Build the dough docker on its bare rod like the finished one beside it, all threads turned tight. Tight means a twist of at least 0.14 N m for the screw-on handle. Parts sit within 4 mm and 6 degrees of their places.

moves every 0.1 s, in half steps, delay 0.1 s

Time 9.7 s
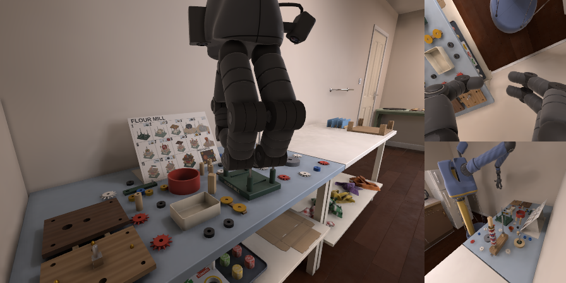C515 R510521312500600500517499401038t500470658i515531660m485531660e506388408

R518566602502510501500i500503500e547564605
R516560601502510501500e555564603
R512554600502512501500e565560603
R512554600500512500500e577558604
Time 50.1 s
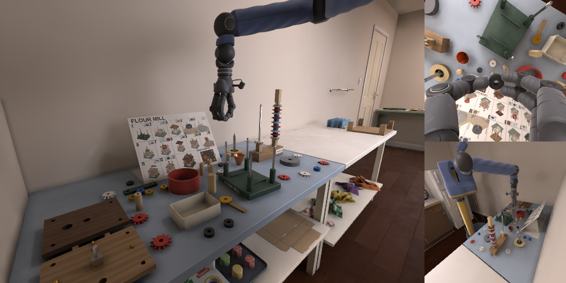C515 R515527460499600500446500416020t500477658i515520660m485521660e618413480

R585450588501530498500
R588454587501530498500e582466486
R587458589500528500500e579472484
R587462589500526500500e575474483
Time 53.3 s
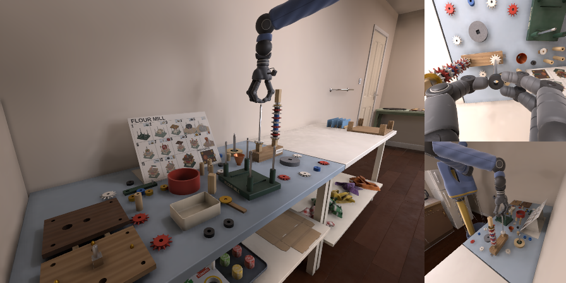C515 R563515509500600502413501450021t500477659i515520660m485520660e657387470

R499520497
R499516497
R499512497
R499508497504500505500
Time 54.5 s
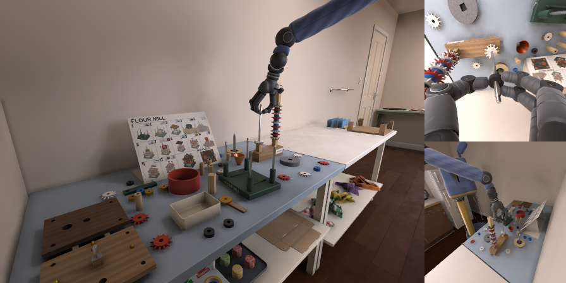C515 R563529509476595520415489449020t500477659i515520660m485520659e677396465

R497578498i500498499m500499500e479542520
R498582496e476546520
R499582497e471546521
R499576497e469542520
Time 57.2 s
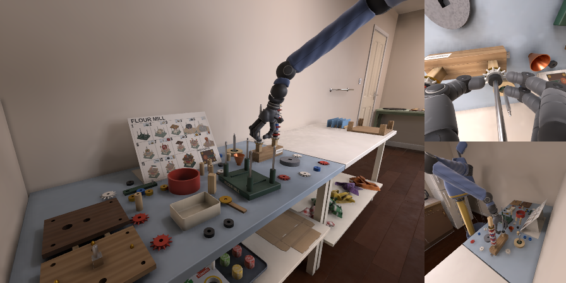C515 R564561507475595521415489449036t500470658i515529660m485528660e669410471

R543498416493512500500t500493503i500508503m500508503
R548504397486526495500e520498492
R539518386478544493500i500504502e498514503
R527530383472560488500e469528517
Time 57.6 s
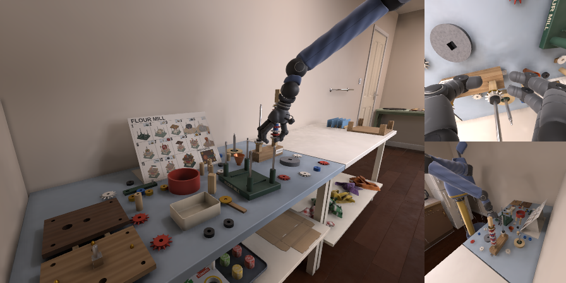C515 R575562485480597517407486467050t500463661i515536663m485536662e676409468

R513538385471568485500e442534528
R504542389472568484500e427540532
R500546391477564484500e420542532
R500546398483558486500e422544529
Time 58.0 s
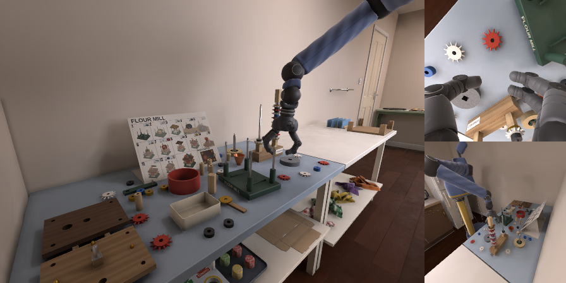C515 R578570464493600505401493511051t500463661i515536663m485536663e668414472

R500542415490544490500e436538522
R500536437496528495500e451530515
R500526464498514499500e467524509
R500518486498504499500
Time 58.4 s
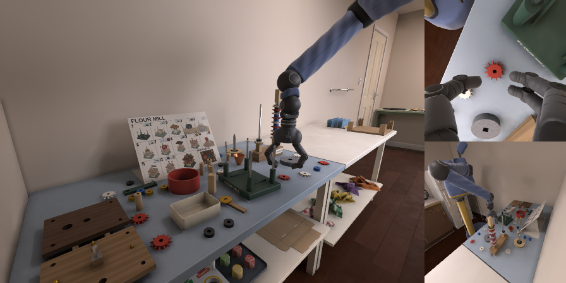C515 R578580448500600501408499539051t500463661i515536663m485536663e656421476

R501512496
R501510496
R498504499
hold
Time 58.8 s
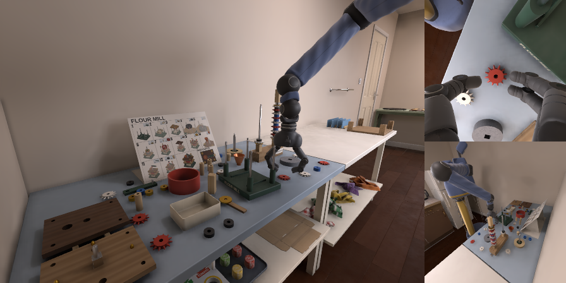C515 R578583447500600500408500539051t500463661i515536663m485536663e653423477

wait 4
R501498498
hold
hold
hold
R502510501500502500500t500501498i500499498m500499498
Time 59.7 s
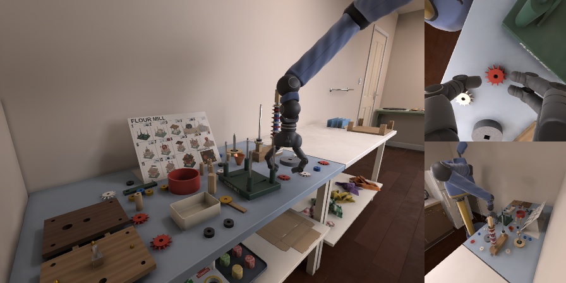C515 R578583447500600500408500539051t500463661i515536663m485536663e653423477

R503522502
R502528501500502500500
R500526500500504500500e485518504
R500524500
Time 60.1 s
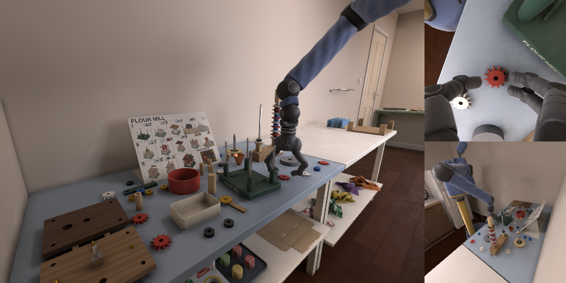C515 R578589448500600500409500541048t500464659i515534661m485535661e650425478

R500518500
R501510498
R502504497
hold
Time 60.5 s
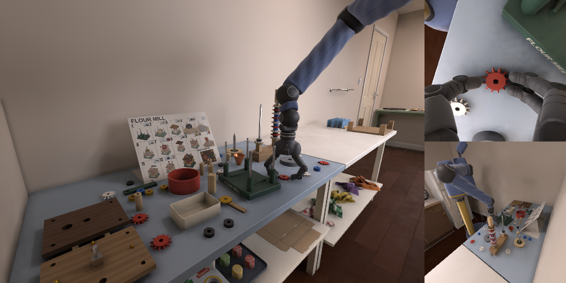C515 R578592448500600500409500542048t500464659i515535661m485535661e648427478

hold
Rt500503499i500496499m500496499
Rt500509499m500495499
Rt500506500m500495500
Rt500497501i500495500m500500501
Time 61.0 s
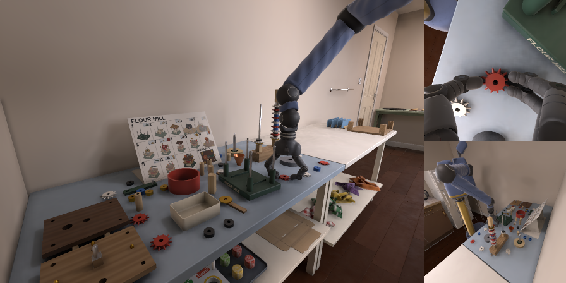C515 R578592448500600500409500542043t500467658i515532660m485533660e648427478

hold
Ri500495500m500501500
Rt500505499i500499500m500497499
Rt500507498
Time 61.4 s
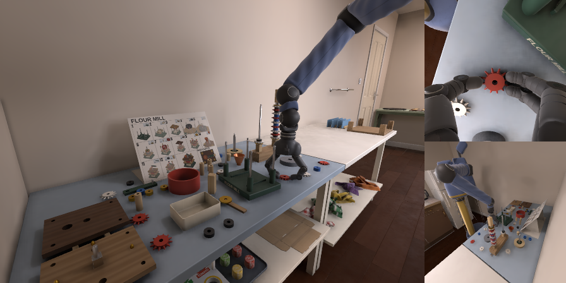C515 R578592448500600500409500542043t500464659i515528660m485532661e648427478

Ri500500499
Rm500496499
Rt500504499
Rt500504499i500499500
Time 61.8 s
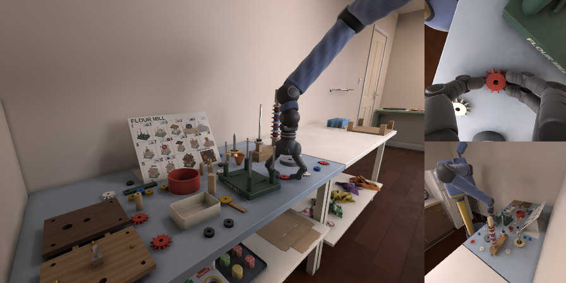C515 R578592448500600500409500542038t500469658i515528659m485531660e648427478

Rt500503499
hold
R498498499
R498496499
R499492497t500503499i500498500m500498500
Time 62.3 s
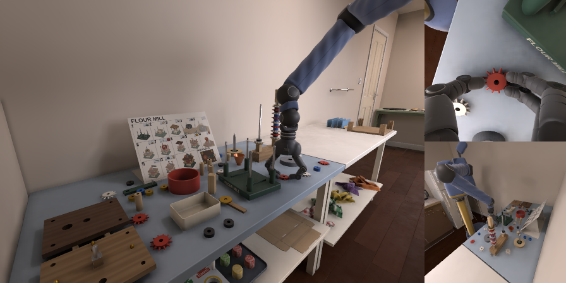C515 R578591448500600500409500542036t500470658i515529659m485529659e648427478

R501486498
R501470498
R500452500t500503499e529488493
R495434504500494500500i500497499e536482490
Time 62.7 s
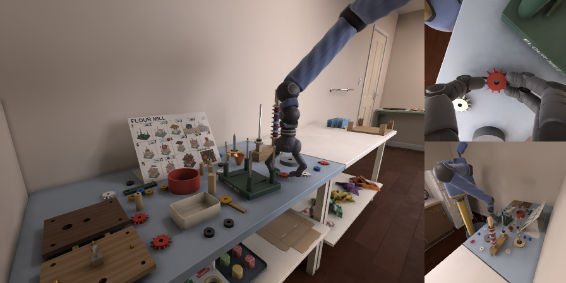C515 R578587448500600500409500542036t500470658i515529660m485529660e650425478

R491420513500488500500e536470490
R485408526500482500500e537466489
R480400540500478500500e535462488
R480394554501472498500e533462487
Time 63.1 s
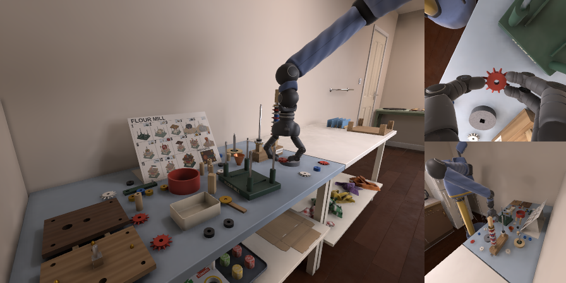C515 R576570452499600499405500532036t500470658i515528660m485529660e659419476

R478386565501466498500e523458487
R477386572500460500500e523458487
R478386575500458500500e515458489
R480386576501458498500e508460491
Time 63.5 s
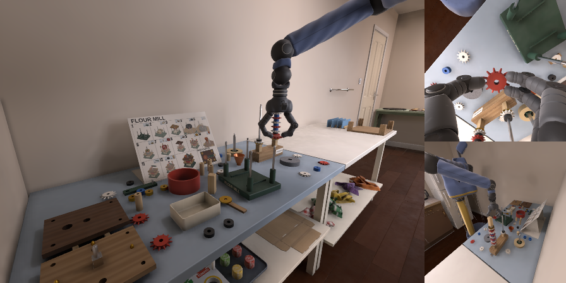C515 R572546466499600499400499507036t500470658i515528660m485529660e667410472

R479388577501458498500e500460493
R476390581500458500500e492460494
R478394585500458500500e485462497
R478400589503462499500e476464500
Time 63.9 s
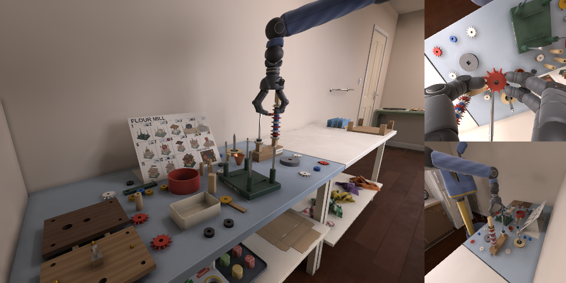C515 R567520486500600499404499473036t500470658i515528660m485529660e669399469

R478408592503466499500e468472505
R479424590501472498500
R481442584500480500500
R486464563500486500500e459468503
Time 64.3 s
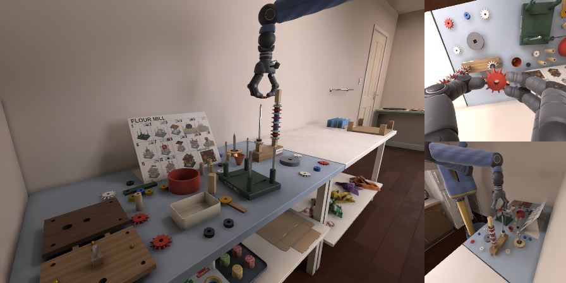C515 R564505503500600499411500455036t500470658i515528660m485529660e665394469

R492478540503492499500e461454497
R497488522e468462497
R498492511e477476499
R498496506e478482500
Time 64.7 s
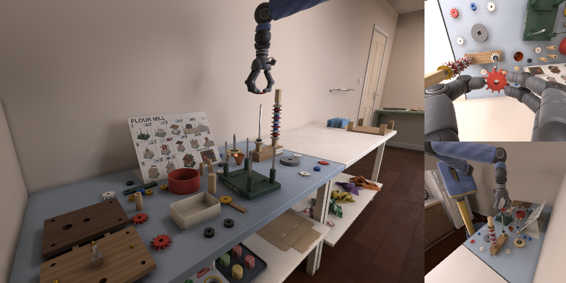C515 R562501511500600500413500451036t500470658i515528660m485529660e658385469

Re481482499
R500496500
hold
hold
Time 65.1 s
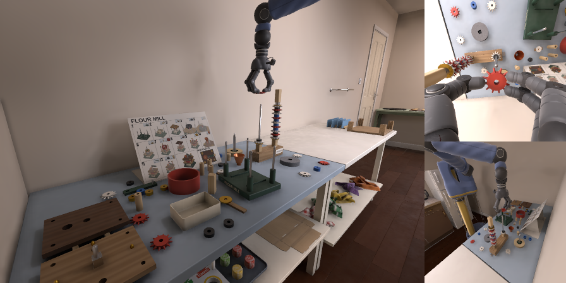C515 R562501512500600500413500451036t500470658i515528660m485529660e656381468

hold
R499498497
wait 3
R501514491
R503530488499500502500
R506542487
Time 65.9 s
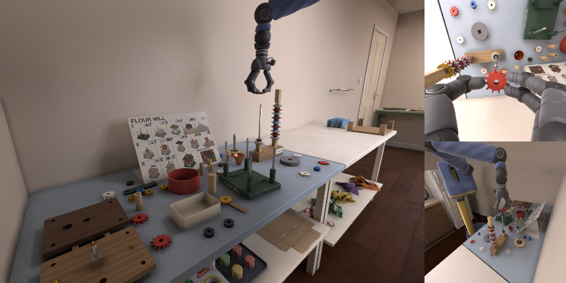C515 R562502512500600500413500451036t500470658i515528660m485529660e657381468

R509544487501498503500
R506540487
R505532489
R502526494
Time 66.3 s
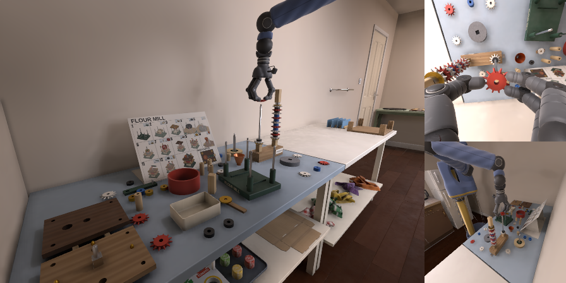C515 R563512509498600500413499450036t500470658i515528660m485529660e658385469

R502522497
R499520497
R499518497
R499512497
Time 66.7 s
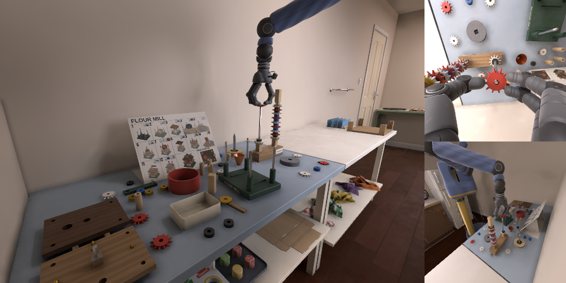C515 R563518509498600500413499450036t500470658i515528660m485529660e657387470

R499506497503500502500
R502504497511500512500
R503504495520500521500
R506502495525502527500e581522478
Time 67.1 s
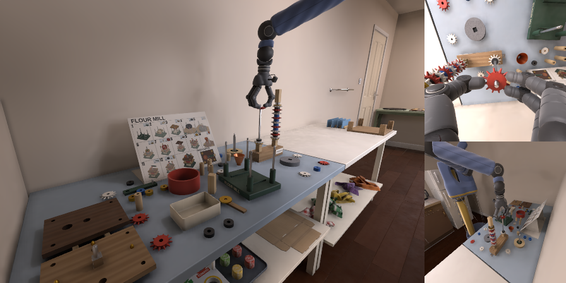C515 R563521509495600503414497450036t500470658i515528660m485529660e660387469

R503500495527500528500e585528476
R502502497526500530500
R499504497524500526500
R501514496509500511500
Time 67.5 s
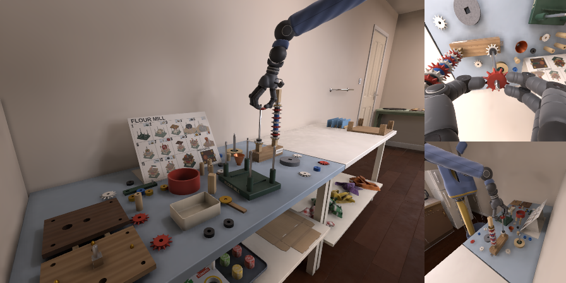C515 R563521509477595521415490449036t500470658i515529659m485528660e677391463

R497528498492500497500
R493552500490500493500
R496566499
R501572496e478542521
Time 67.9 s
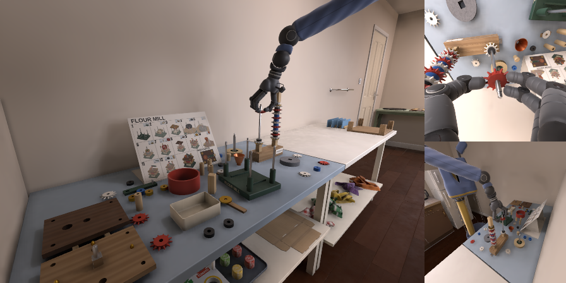C515 R563527509474594521415488449035t500470658i515529660m485527659e678394464

R503576495e478544521
R501580496e470544523
R499580497e468542522
R498572499e469540520
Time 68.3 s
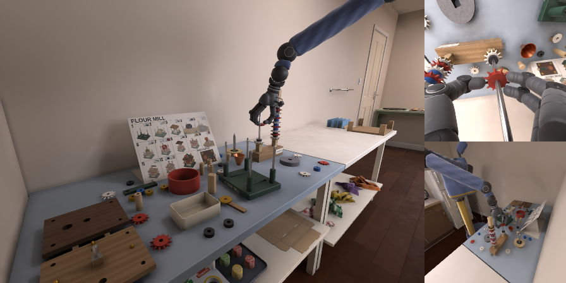C515 R563546509474594520415488449035t500470658i515529660m485527659e672404469

R498560496e470536518
R501542496
R501526496
R499512497
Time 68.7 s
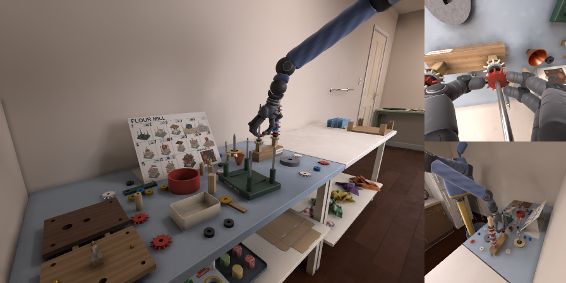C515 R563558509474594521415488449035t500470658i515529660m485527659e669408471

R498504499t500502500i500497499
Rt500501500i500499500
Rt500499500i500501500m500501500
R499498497t500498500i500503500m500503500
